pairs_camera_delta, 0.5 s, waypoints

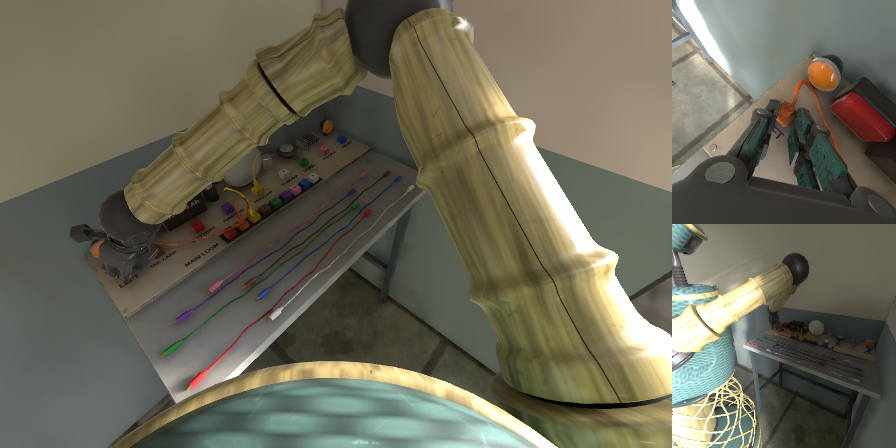R -468 95 616, -57 47 68, 20 -72 66, 23. Base. Camera 567, 0 -68 -74

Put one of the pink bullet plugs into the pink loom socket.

position x=+87 y=-63 z=-74 rotation rx=-1.5 ry=+2.6 rz=-11.4
